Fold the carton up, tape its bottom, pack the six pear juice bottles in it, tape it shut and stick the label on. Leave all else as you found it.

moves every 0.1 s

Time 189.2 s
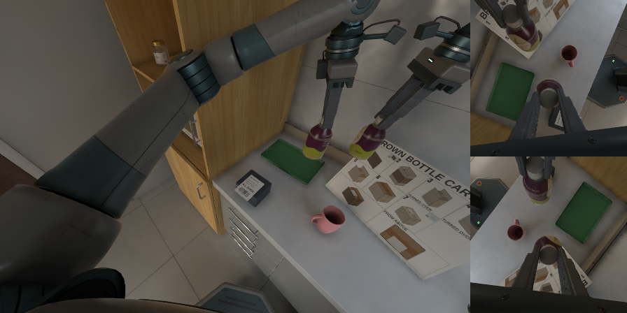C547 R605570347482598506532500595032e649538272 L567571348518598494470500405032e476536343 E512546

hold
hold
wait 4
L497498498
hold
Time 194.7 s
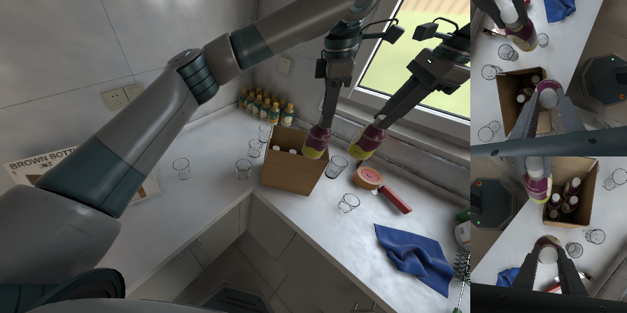C547 R605571347482598506532500595032e649538272 L566571348518598494468500405032e475536343 E512546

hold
hold
hold
hold
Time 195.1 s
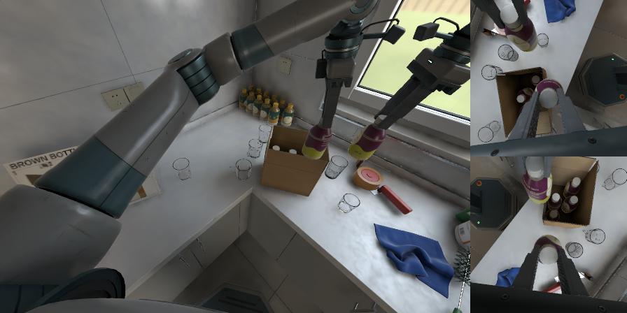C547 R605571347482598506532500595032e649538272 L566571348518598494468500405032e475536343 E512546

R491498507 L492498506e495496501
R482499518 L484499516e487491503
R466501535 L472501532e478493506
R452502551500499500500 L460502547500499500500e470497507
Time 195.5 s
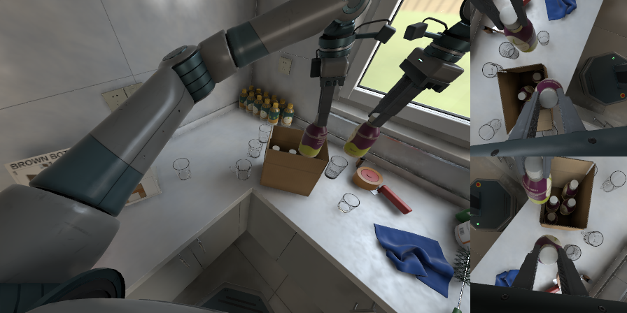C547 R601571352482598506532500595032e646538277 L563571352518598494468500405032e471535344 E512546

R442503562 L453504557e469502508
R440506564 L451507559e469505507
R451516551501499499500 L460518547501499500500
R467531534 L471532530
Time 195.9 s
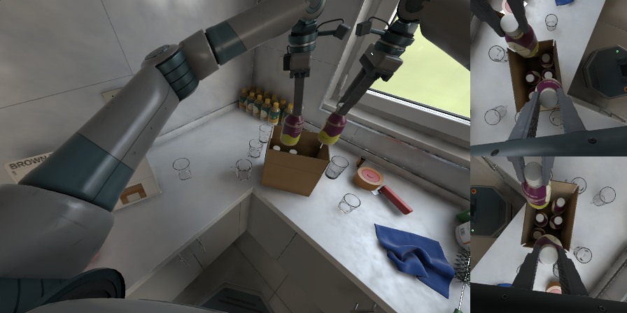C547 R585574370482598505530501595032e631536294 L550574369519598494469500405032e462536346 E512546

R486547519 L482548512
R499560511 L487560499
R507566509 L488566493
R509568508e501537502 L488567491e481545503
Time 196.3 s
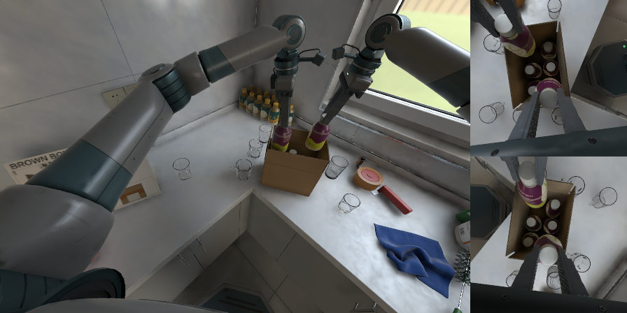C547 R582590377482598506530500595032e629545297 L545591373518598495470501405032e455547348 E512546

R506568506e501535500 L490567492499500500500e486542501
R503569502e501535499 L493569494e491541499
R501570499e499537499 L496571496e497547497
R500571498e498539498 L498571497
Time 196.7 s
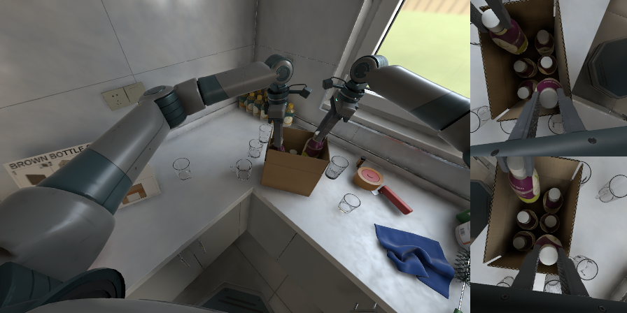C547 R584612378482598506530500595032e630556296 L543612371518598494470500405032e451560348 E512546

R499569498e496536499 L499569498
R499564498 L498563498
R498550498 L498549498
R499535498 L498534498
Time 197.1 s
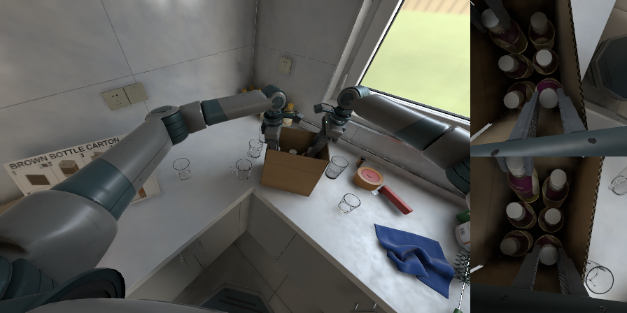C547 R584633378482598506530500595032e629567295 L543633371518598494470500405032e450573346 E512546

R498520498 L498520498
R499511498 L498511498
hold
hold
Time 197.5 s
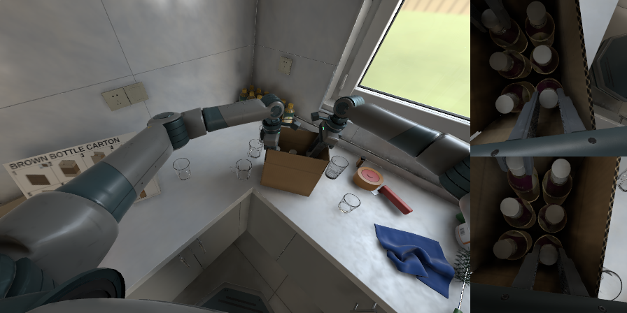C547 R584639378482598506530500595032e629570295 L543639371518598494470500405032e450576346 E512546

L499499499
hold
hold
R499500499500500500514 L499500499500500500514
R499500499500500500508 L499500499500500500508
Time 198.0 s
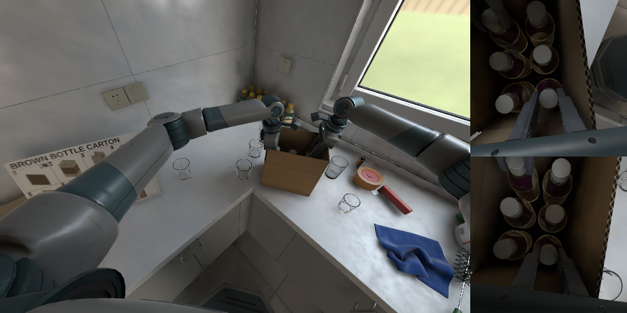C547 R584639378482598506530500595037e629570295 L543639371518598494470500405045e451576346 E512546

hold
hold
R499493499 L499495499
R499481499 L499487499
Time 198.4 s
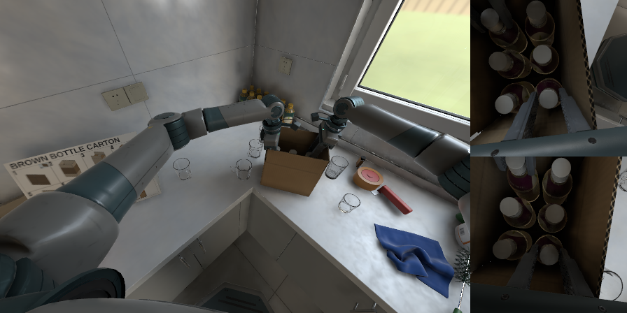C547 R584639378482598506530500595040e629570295 L543639371518598494470500405040e451576346 E512546

R499460499 L499473499
R499437499 L498457499
R500420499499506500504e500459506 L498444499
R501413498498517499500 L499436499
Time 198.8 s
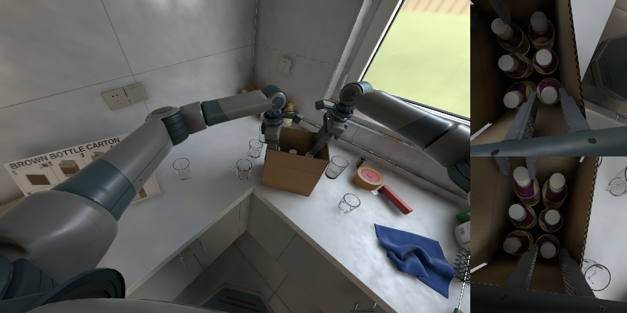C547 R584624378482598506531500595044e630563296 L543629371518598494470500405040e451571347 E512546

R504424498496528498505 L498435499500500499503
R505447497495536498500 L497435500499500498500
R507471497494542497506 L492445504498500494486
R508486497494549497500 L485461509496500488500e472491502
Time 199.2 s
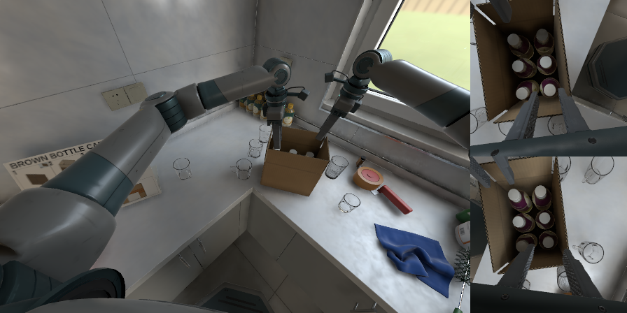C547 R586605378486599507561503580055e630552297 L543609372520598494470500405029e450561349 E512546

R509494497493555496508 L476478515494500482487
R510496496492561496500e493491506 L469489520493500477500
R510497495492564496507e492492507 L466495522492500474492
R511498495492565495500e490493508 L465497523492500473500
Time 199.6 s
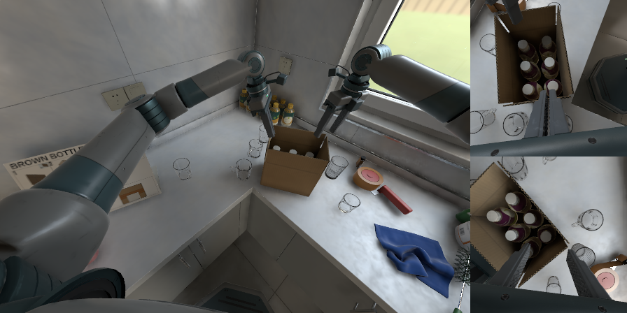C547 R589604377494600505595504530070e629549297 L535604377540591487470500405005e435566348 E512546

R510499494493558496500e490494509 L469497521493500475495
R508499495495546497500 L475497517494500480500
R505498496497531498500 L484497511496500487500
R503499497498517499500 L491498505
